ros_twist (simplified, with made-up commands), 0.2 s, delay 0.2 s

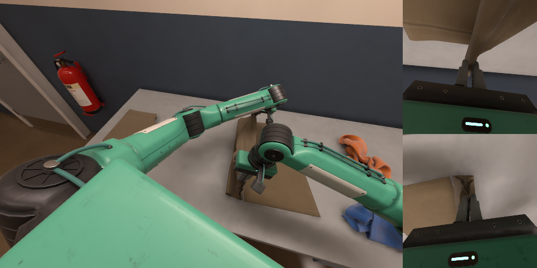R 388 41 957, -6 16 -98, -34 92 17, 4. L 806 121 900, 39 31 -87, -41 90 14, 9. Base. Head 32 49. Camera 123 41 1445, 56 34 -75, 52 -85 0

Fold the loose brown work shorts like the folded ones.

right_twist: {linear: {x: -0.013, y: 0.020, z: 0.001}, angular: {x: 0.00, y: 0.00, z: 0.00}}
right_gripper: {position: 0.000}
left_twist: {linear: {x: -0.010, y: 0.018, z: 0.001}, angular: {x: 0.00, y: 0.00, z: 0.00}}
left_gripper: {position: 0.006}
cmd_vel: {linear: {x: 0.010, y: -0.014}, angular: {z: 0.00}}
head: {pan: 0.00, tilt: 0.00}
